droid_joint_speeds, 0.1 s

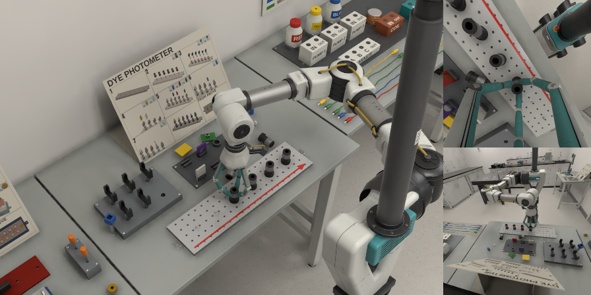R joints 93 26 -86 100 -93 93 137, 481 6 55, 0 0 -100, -45 89 0, 17, tips 0 -15 198, 14 2 199, -11 11 200. Torso joints 267. Base. Camera -278 705 1406, 51 -43 -75, -65 -76 0

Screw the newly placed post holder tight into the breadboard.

[0.01, -0.01, -0.01, 0.01, -0.01, 0.01, 0.02, 0.85, 0.000, 0.000, 0.000, 0.000, 0.000, 0.000, -0.007, -0.013, 0.000, 0.000, 0.000, 0.000, 0.00]
